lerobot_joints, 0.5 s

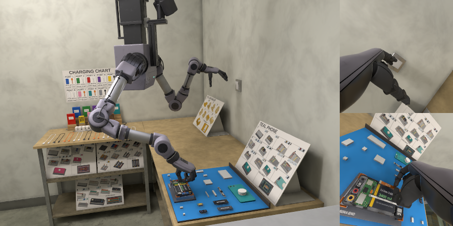R joints -31 40 108 34 -36 3, 329 -432 64, 0 0 -100, 98 18 0, 0, tips 15 37 109, 21 54 110, 5 44 68, -11 41 61, -27 39 55. L joints 18 14 140 0 -100 0, 480 345 444, 35 24 -91, -94 1 -35, 96, tips 15 12 123, 26 -105 124, 5 -106 125, -16 -106 122, -40 -102 103. Torso joints 570. Base. Camera 474 -1578 665, -18 96 -22, 98 17 -5
{"right_j1.pos": -31.1, "right_j2.pos": 40.3, "right_j3.pos": 107.6, "right_j4.pos": 33.6, "right_j5.pos": -35.8, "right_j6.pos": 2.6, "right_grip.pos": 0, "right_thumb_x.pos": 15.3, "right_thumb_y.pos": 37.2, "right_thumb_z.pos": 108.5, "right_index_x.pos": 21.5, "right_index_y.pos": 54.0, "right_index_z.pos": 110.3, "right_middle_x.pos": 5.0, "right_middle_y.pos": 43.6, "right_middle_z.pos": 68.1, "right_ring_x.pos": -11.5, "right_ring_y.pos": 41.0, "right_ring_z.pos": 61.1, "right_little_x.pos": -27.3, "right_little_y.pos": 38.5, "right_little_z.pos": 55.3, "left_j1.pos": 18.2, "left_j2.pos": 14.1, "left_j3.pos": 139.9, "left_j4.pos": 0.3, "left_j5.pos": -100.2, "left_j6.pos": 0.2, "left_grip.pos": 100, "left_thumb_x.pos": 15.0, "left_thumb_y.pos": 12.0, "left_thumb_z.pos": 123.1, "left_index_x.pos": 25.9, "left_index_y.pos": -105.4, "left_index_z.pos": 124.4, "left_middle_x.pos": 5.0, "left_middle_y.pos": -106.2, "left_middle_z.pos": 125.3, "left_ring_x.pos": -16.1, "left_ring_y.pos": -106.3, "left_ring_z.pos": 121.7, "left_little_x.pos": -39.7, "left_little_y.pos": -102.0, "left_little_z.pos": 103.2, "t1.pos": 569.7, "forward.pos": 0.0, "left.pos": 0.0, "turn_left.pos": 0.0}

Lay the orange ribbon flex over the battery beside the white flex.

{"right_j1.pos": -34.3, "right_j2.pos": 39.9, "right_j3.pos": 106.7, "right_j4.pos": 33.4, "right_j5.pos": -32.1, "right_j6.pos": 1.9, "right_grip.pos": 0, "right_thumb_x.pos": 16.1, "right_thumb_y.pos": 40.8, "right_thumb_z.pos": 107.0, "right_index_x.pos": 21.4, "right_index_y.pos": 50.5, "right_index_z.pos": 108.5, "right_middle_x.pos": 5.0, "right_middle_y.pos": 43.6, "right_middle_z.pos": 68.8, "right_ring_x.pos": -11.4, "right_ring_y.pos": 41.0, "right_ring_z.pos": 61.7, "right_little_x.pos": -27.1, "right_little_y.pos": 38.6, "right_little_z.pos": 55.3, "left_j1.pos": 18.2, "left_j2.pos": 13.9, "left_j3.pos": 139.9, "left_j4.pos": 0.1, "left_j5.pos": -100.2, "left_j6.pos": 0.0, "left_grip.pos": 100, "left_thumb_x.pos": 15.0, "left_thumb_y.pos": 11.9, "left_thumb_z.pos": 123.1, "left_index_x.pos": 25.9, "left_index_y.pos": -105.4, "left_index_z.pos": 124.4, "left_middle_x.pos": 5.0, "left_middle_y.pos": -106.2, "left_middle_z.pos": 125.3, "left_ring_x.pos": -16.1, "left_ring_y.pos": -106.3, "left_ring_z.pos": 121.7, "left_little_x.pos": -39.7, "left_little_y.pos": -102.0, "left_little_z.pos": 103.2, "t1.pos": 569.7, "forward.pos": 0.0, "left.pos": 0.1, "turn_left.pos": 0.0}
